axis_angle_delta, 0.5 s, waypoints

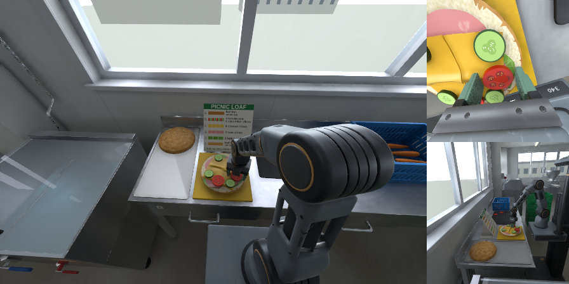R 385 76 62, 0 0 -100, -29 -96 0, 63. Base. Camera 20 170 648, 70 3 -72, 4 -100 0

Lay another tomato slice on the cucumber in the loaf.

position: 4.3 -7.2 2.9; rotation: -0.18 -0.84 0.51 3.6; gripper: 6.7
base: 0.0 0.0 0.0
